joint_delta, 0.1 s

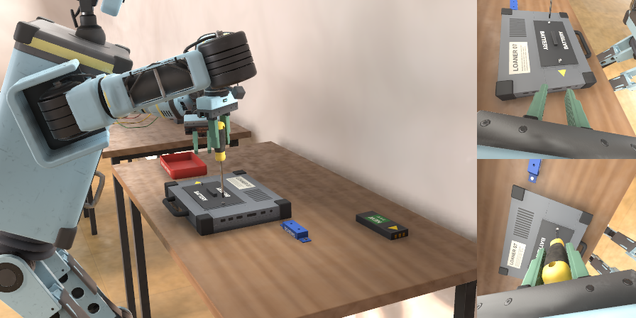R joints 130 18 -97 112 -77 83 138, 394 -24 216, 2 -1 -100, -72 -69 -1, 33. L joints 40 66 -21 111 -65 80 -74, 383 277 119, -13 -75 -64, -99 17 0, 30. Torso joints 433. Base. Camera 173 -1448 584, 18 94 -28, 98 -20 -5

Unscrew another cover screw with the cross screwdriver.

R478502509501480504323467 L501499500500500500500500 B500500500
